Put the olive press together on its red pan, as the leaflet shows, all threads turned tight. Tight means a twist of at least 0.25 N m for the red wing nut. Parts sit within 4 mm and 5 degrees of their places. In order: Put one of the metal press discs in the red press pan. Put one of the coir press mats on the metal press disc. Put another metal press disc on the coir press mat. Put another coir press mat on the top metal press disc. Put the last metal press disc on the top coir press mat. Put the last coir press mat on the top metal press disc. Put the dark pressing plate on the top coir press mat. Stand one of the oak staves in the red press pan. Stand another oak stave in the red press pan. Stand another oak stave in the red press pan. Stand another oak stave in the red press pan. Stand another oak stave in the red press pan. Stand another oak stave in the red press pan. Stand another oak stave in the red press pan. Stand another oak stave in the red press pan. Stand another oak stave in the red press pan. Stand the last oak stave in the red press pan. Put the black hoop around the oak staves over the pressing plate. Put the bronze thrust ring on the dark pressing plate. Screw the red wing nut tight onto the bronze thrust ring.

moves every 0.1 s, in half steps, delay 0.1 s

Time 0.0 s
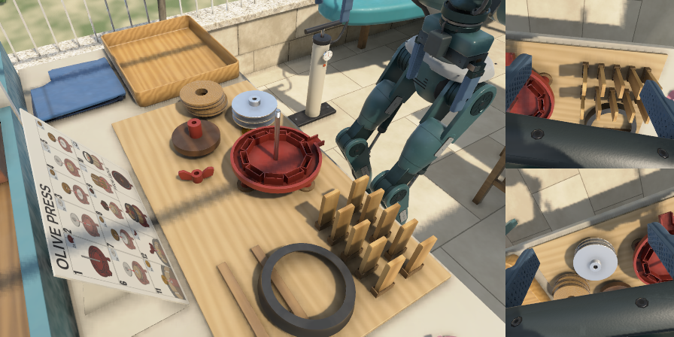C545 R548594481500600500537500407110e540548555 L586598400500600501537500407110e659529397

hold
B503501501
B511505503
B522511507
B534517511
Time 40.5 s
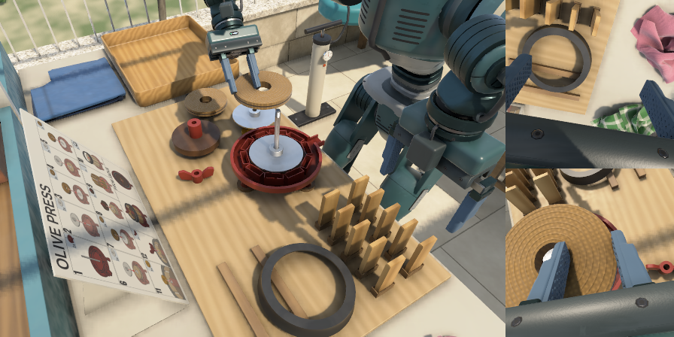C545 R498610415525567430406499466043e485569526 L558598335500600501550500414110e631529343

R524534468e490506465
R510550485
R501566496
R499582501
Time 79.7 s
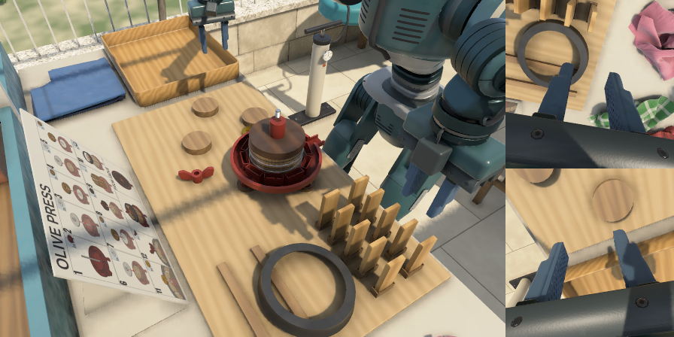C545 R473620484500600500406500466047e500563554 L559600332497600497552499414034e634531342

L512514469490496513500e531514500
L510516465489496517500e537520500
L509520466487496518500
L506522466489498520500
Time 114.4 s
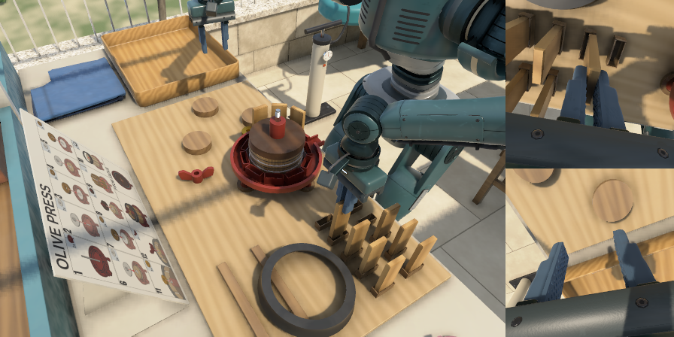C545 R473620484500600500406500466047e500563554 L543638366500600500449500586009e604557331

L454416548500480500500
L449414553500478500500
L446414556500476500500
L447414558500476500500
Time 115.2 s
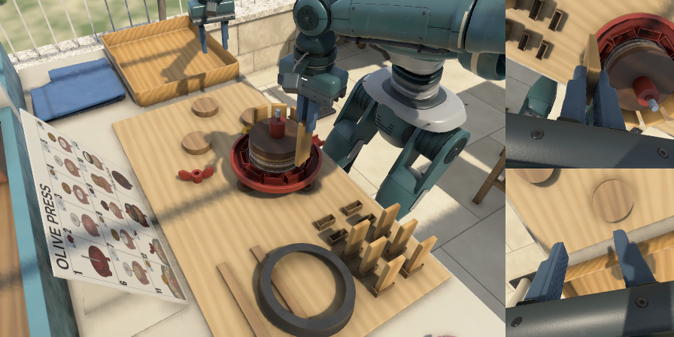C545 R473620484500600500406500466047e500563554 L521605389500600500424500565009e581540346

L427480577500478500500
L424494583500480500500
L426496587501480501500
L433498591500480503500
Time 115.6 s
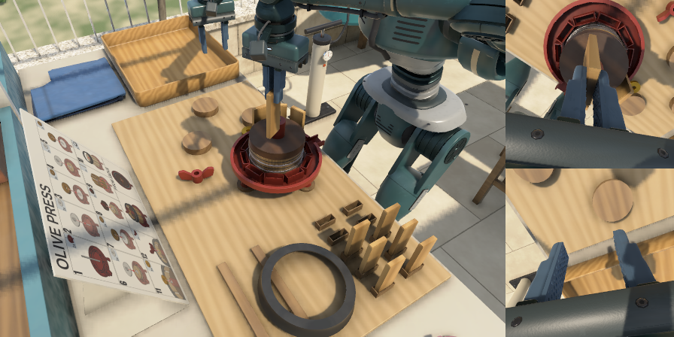C545 R473620484500600500406500466047e500563554 L506602406501600500415501553009e565538361

L441502589500478503500
L457522573501482501500
L468544553501488501500
L484572527500494500500
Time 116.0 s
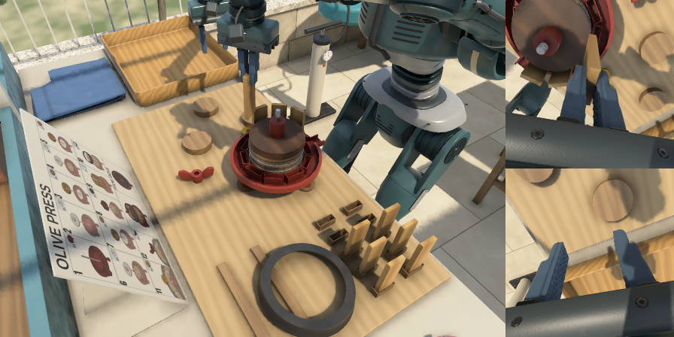C545 R473620485500600500406500466047e500563554 L496606422500600500409500542009e554541374

L496588510
L501588501
L500572500
L500546500
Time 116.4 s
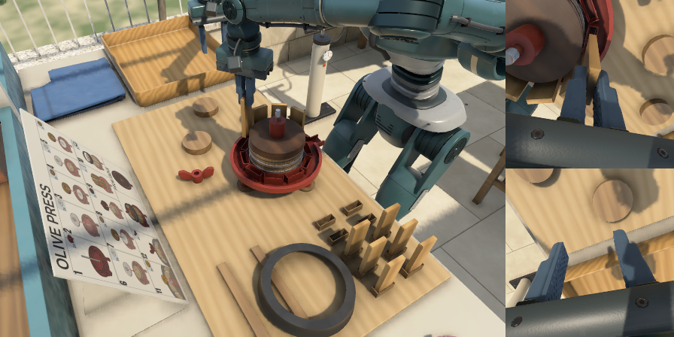C545 R473620484500600500406500466047e500563554 L496623423501600500409501541009e550549375

L500524500
L501510499
hold
hold
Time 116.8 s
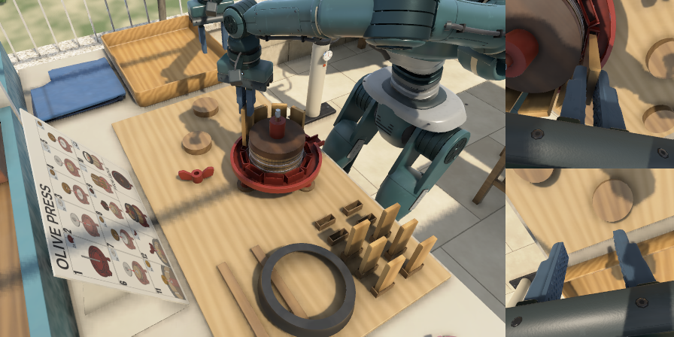C545 R473620484500600500406500466047e500563554 L496627423501600500409500541009e550551375

hold
L497504500
L497508500
L499516501
L500520500
L500524500e496504507
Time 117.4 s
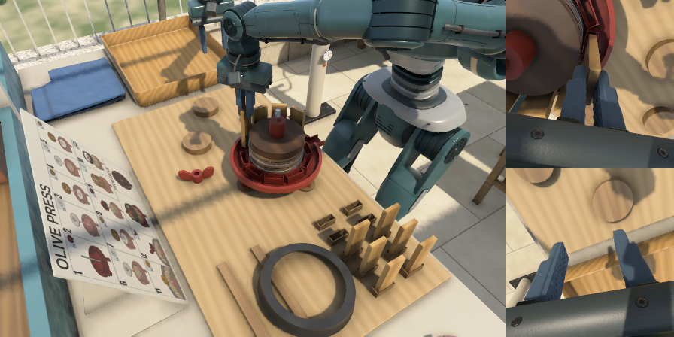C545 R473620484500600500406500466047e500563554 L495629423501600500409501541009e549552376

L500526500e496508504
L499522501e497508503
L500520500
hold
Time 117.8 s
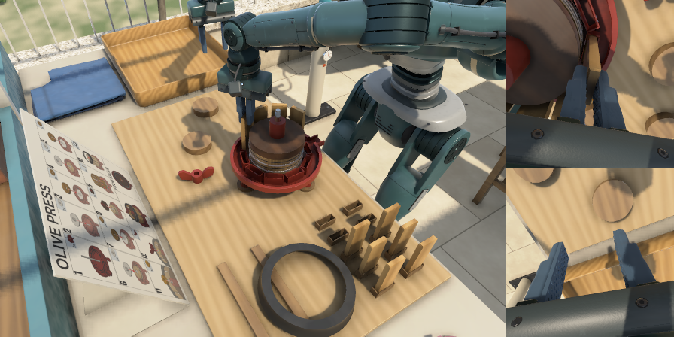C545 R473620484500600500406500466047e500563554 L495634423501600500409501541009e548554376

L500504500
hold
hold
L500500500
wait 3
L500500500500500500517
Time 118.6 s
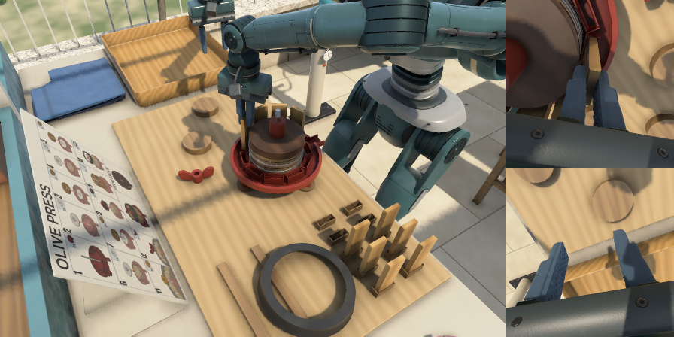C545 R473620484500600500406500466047e500564554 L495634423501600500409500541009e548554376

hold
hold
hold
hold
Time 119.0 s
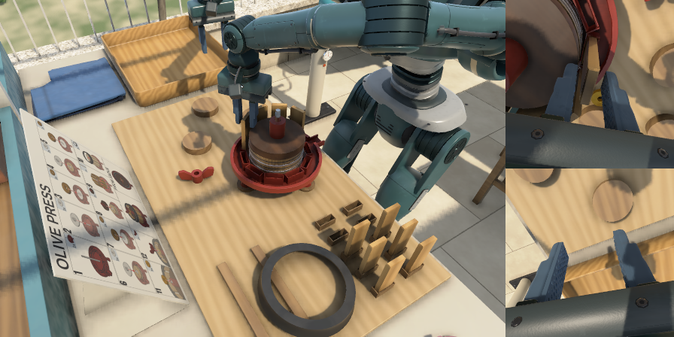C545 R473620484500600500406500466047e500563554 L495634423501600500409501541026e548554376

hold
hold
hold
L500488500
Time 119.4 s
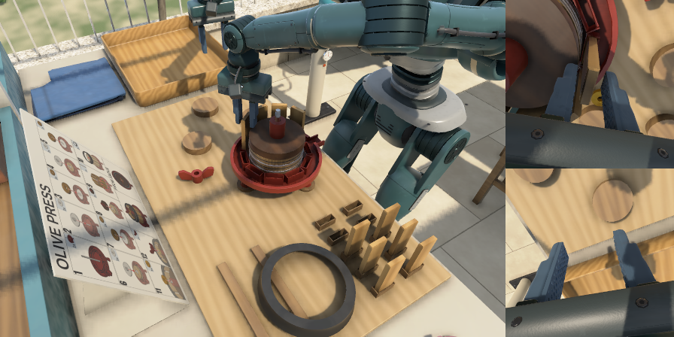C545 R473620484500600500406500466047e500563554 L495634423501600500409501541026e548554376

L501474496500502500500
L509458483500504500500
L517452466500508500508
L532462441500514500500
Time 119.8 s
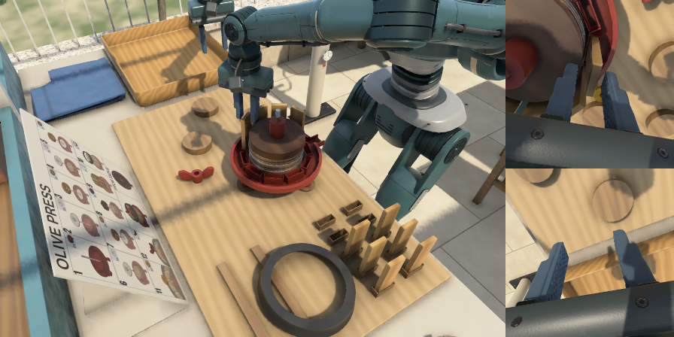C545 R473620484500600500406500466047e500563554 L497627420500600500410500544029e551549373

L543478421500520500500
L556490414500522500500
L567496420500522500500
L578500429500524500500
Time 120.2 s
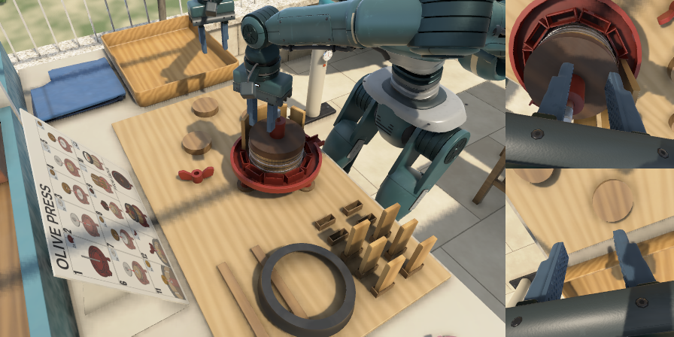C545 R473620484500600500406500466047e500564554 L508624403500600500418500557034e563546357

L585504436500524500500
L590510440499522499500
L591512441499520499500
L591518441499520499500e587502448
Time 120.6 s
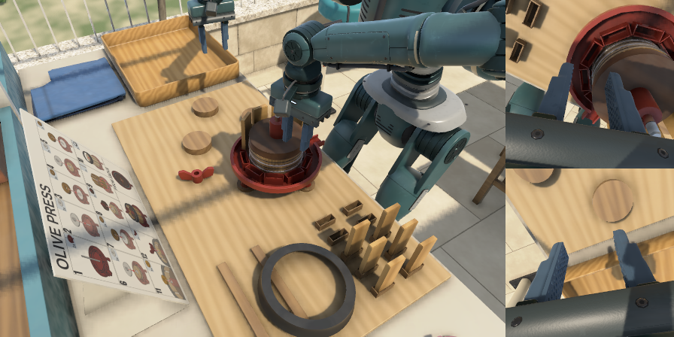C545 R473620484500600500406500466047e500564554 L526625390499600500428500569034e580546344

L590520443499520499500e592504451
L590524443500518497500e594516456
L588524441501516499500e601524460
L590526443500516500500e611542461
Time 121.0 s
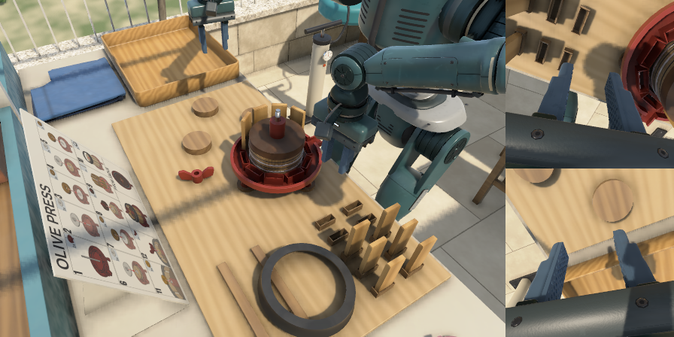C545 R473620484500600500406500466047e500564554 L545630378500600500438500578034e600549334

L590524443499518499500e619558467
L587524446499516499500e622570478
L578522448499514499500
L560516461499512499500
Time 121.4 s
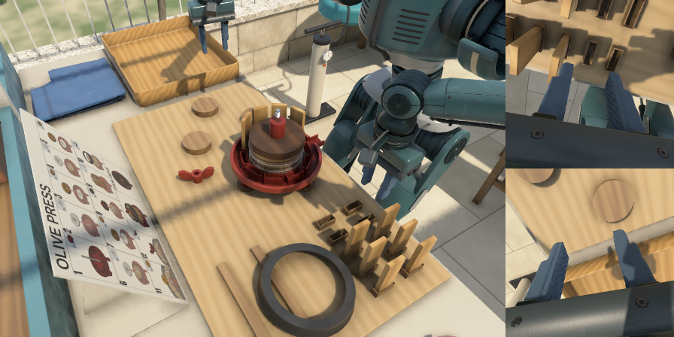C545 R473620484500600500406500466047e500564554 L562635367499600500448500585034e625561329

L540510475499508499500
L518506487
hold
hold
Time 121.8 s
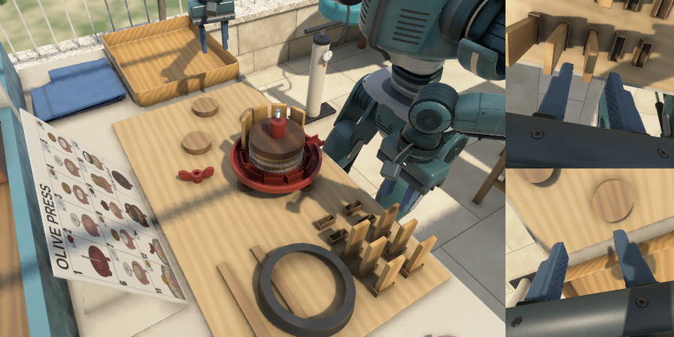C545 R473620484500600500406500466047e500564554 L568636364500600499451500587034e633564330

hold
L500510503501500499500
L500524503
L500540503
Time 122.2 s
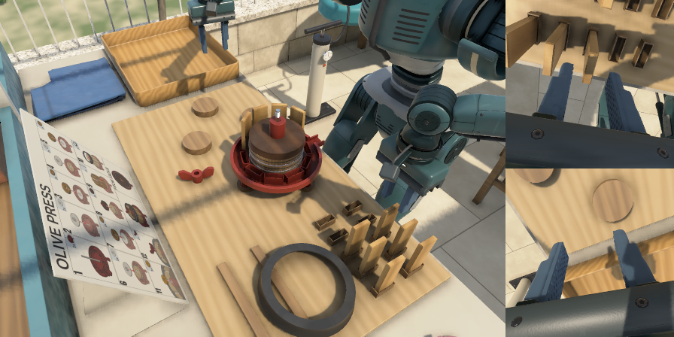C545 R473620484500600500406500466047e500564554 L568638364500600500451500587034e632565330

L500546503e490522496
L501540501500502500500e496522496
L500526500e500518497
hold
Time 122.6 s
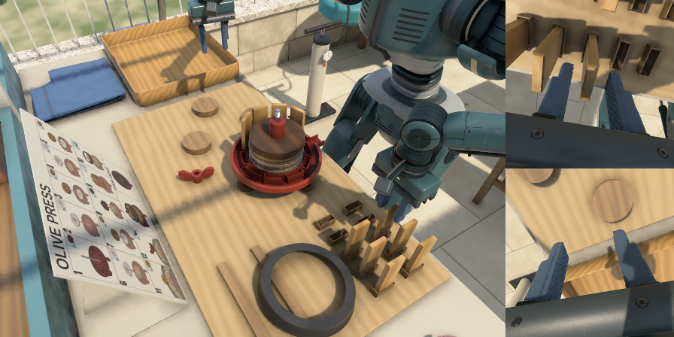C545 R473620484500600500406500466047e500563554 L568646364500600500451500587034e630568329

hold
L500500500
L500500500500500500466
hold
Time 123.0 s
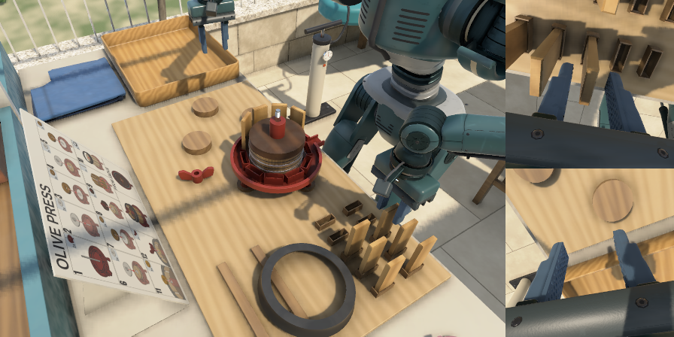C545 R473620484500600500406500466047e500564554 L568647364500600500451500587030e630569329

L500500500
hold
hold
hold
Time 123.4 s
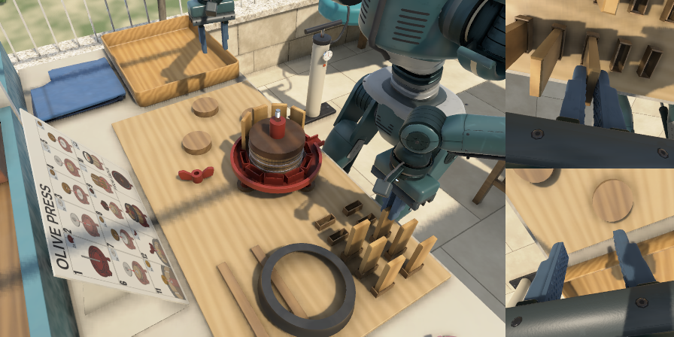C545 R473620484500600500406500466047e500564554 L567647364500600500451500587009e630569329

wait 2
L500490500
L497478503500498500500
L486460508500494500500
L473444518500486500500
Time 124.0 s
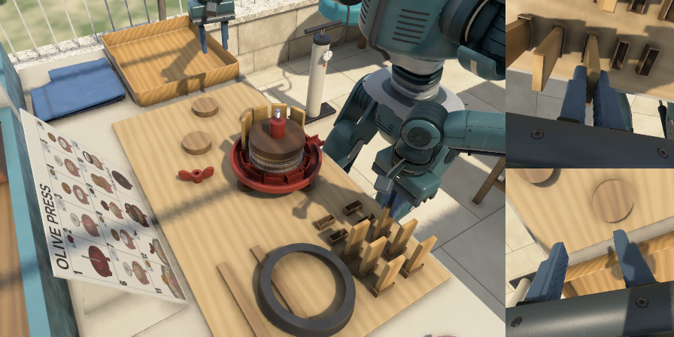C545 R473620484500600500406500466047e500564554 L567642365501600499450501586009e630568329

L452434531501478501500
L437432539501470501500
L427432546500466500500e408450503
L426432547500464500500e404448513
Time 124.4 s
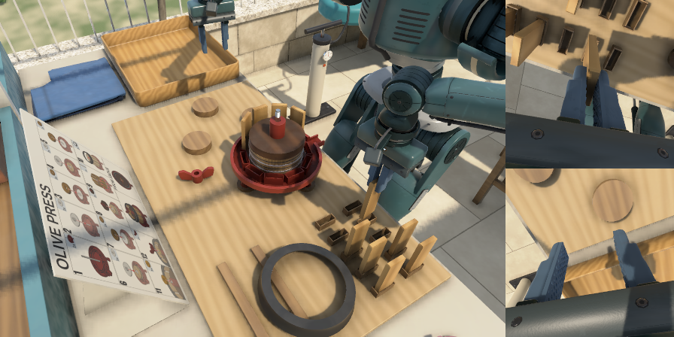C545 R473620484500600500406500466047e500563554 L555629372500600500434500575009e615560329

L425432549500464500500e409448519
L426432547501464501500e416454526
L425432546501464501500e421452533
L425434546500464500500
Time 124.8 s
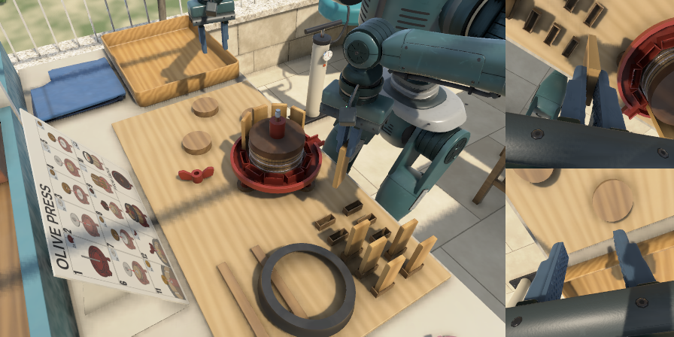C545 R473620484500600500406500466047e500563554 L540614382500600500417500555009e597550334

L423438547500462500500
L422446549500462500500
L418462553501460501500
L412476556500456503500
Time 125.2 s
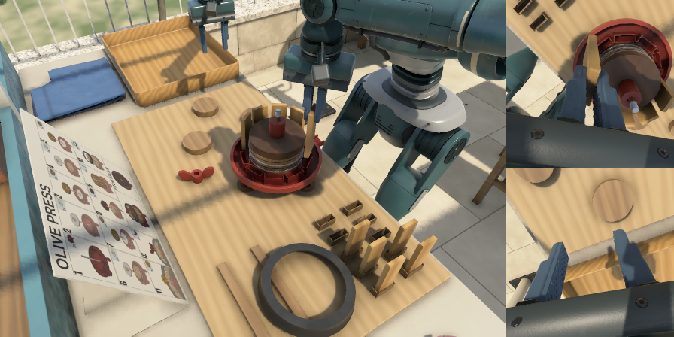C545 R473620484500600500406500466047e500563554 L523603392501600500405501530009e581542344

L409488559499454501500
L409494559500454500500
L410500557500454500500
L416508552500458503500
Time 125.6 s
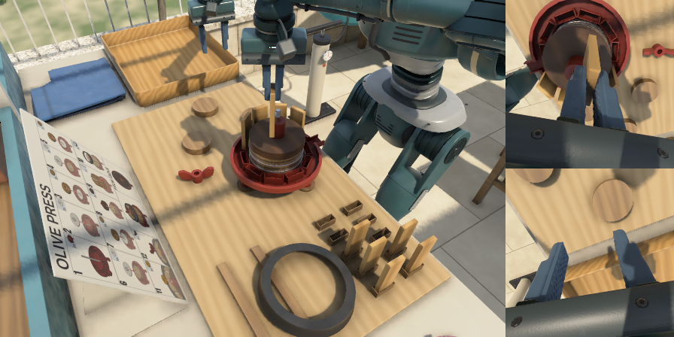C545 R473620484500600500406500466047e500563554 L505601405501600500400501497009e564541359

L435528539500468503500
L456552526500478500500
L477578511500488500500
L491590503
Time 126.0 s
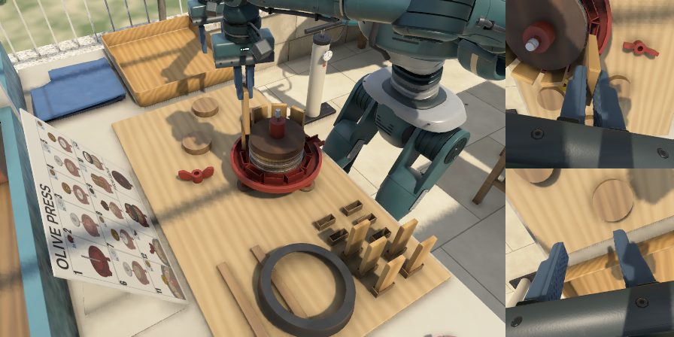C545 R473620484500600500406500466047e500563554 L494611411501600500402501480009e555546368

L500584500
L501566501
L500542500
L500524500
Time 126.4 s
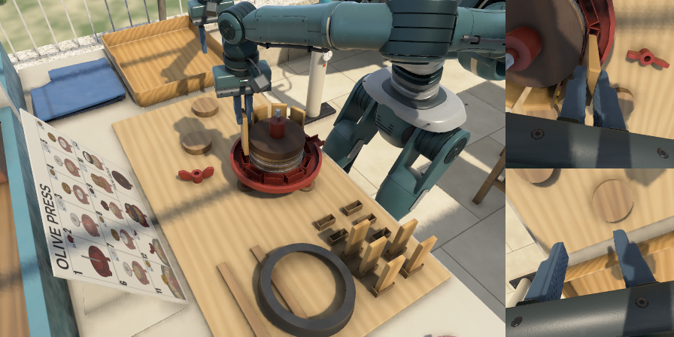C545 R473620484500600500406500466047e500563554 L494625411500600500402500480009e553553368

L501510499
hold
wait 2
L497502500
L497508500
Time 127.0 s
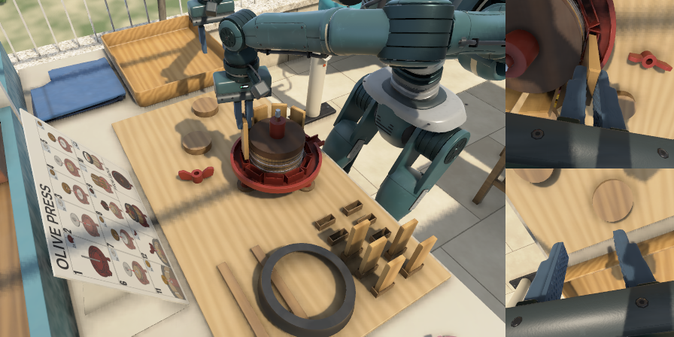C545 R473620484500600500406500466047e500564554 L494626411500600500402500480009e553554368

L497516500500502500500
L500520500
L500524500
L500526500
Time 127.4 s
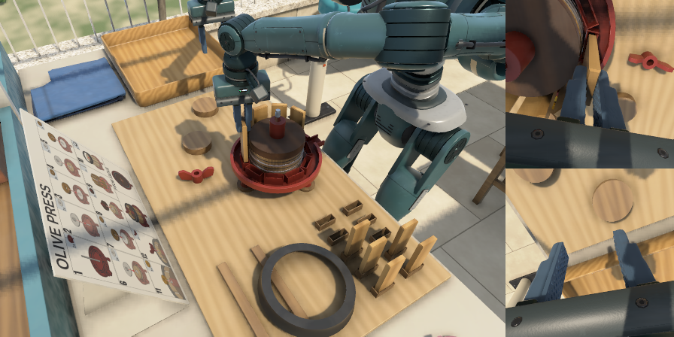C545 R473620484500600500406500466047e500563554 L494630411500600500402500481009e552556368

L500524500
L500520500
L500512500
hold
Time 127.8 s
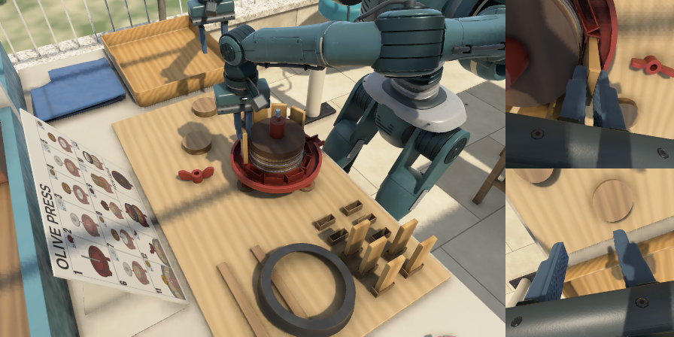C545 R473620484500600500406500466047e500563554 L494634411500600500402500481009e552558368

hold
L500500500
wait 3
L500500500500500500517
hold
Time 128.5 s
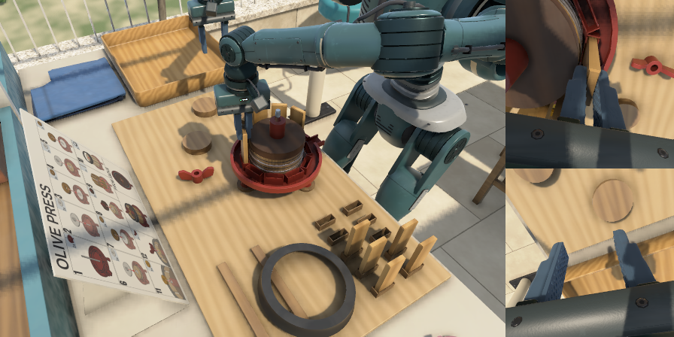C545 R473620484500600500406500466047e500564554 L494634411500600500402500481009e552558368

hold
hold
hold
hold
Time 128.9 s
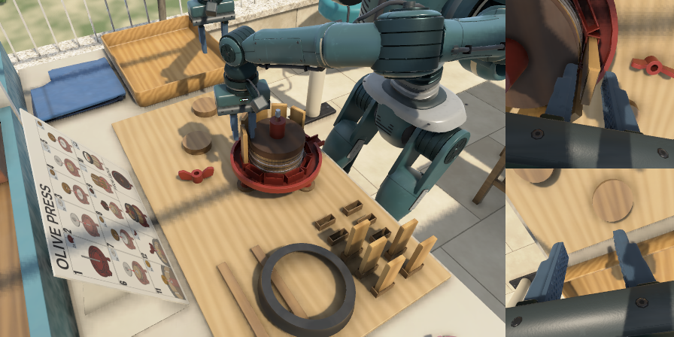C545 R473620484500600500406500466047e500563554 L494634411500600500402500481026e552558368

L500486500
L503472497500502500500
L517458483500514500500
L534456466500528500508
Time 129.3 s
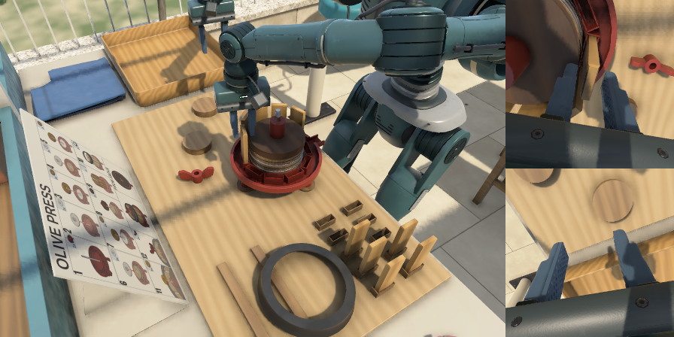C545 R473620484500600500406500466047e500563554 L494630411500600500402500482026e553555366

L554466444500546500500
L571486430500560500500
L581498420500566500500
L583502419500568500500
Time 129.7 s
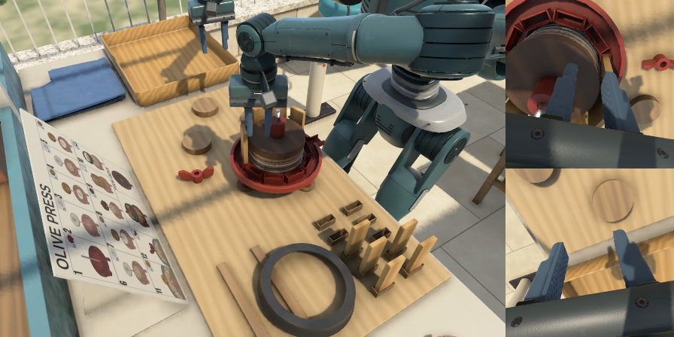C545 R473620484500600500406500466047e500564554 L507625398500600500401500517026e567552351

L581508417499562499500
L581516417500554497500
L580522419500546497500
L581526420499540499500e598514451
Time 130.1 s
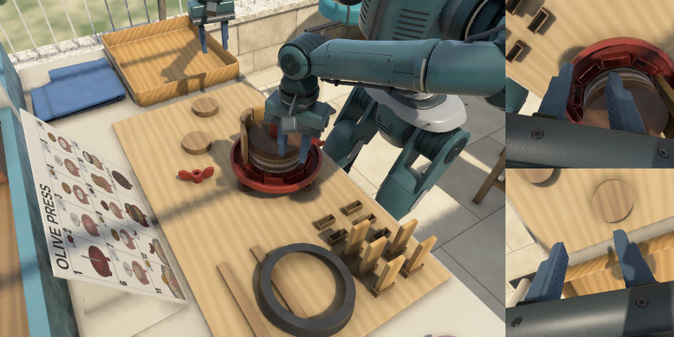C545 R473620484500600500406500466047e500564554 L523627381500600500417500556034e586555337

L581528420499538499500e602514458
L578528420500538500500
L577528421501538499500
L573526428499536499500
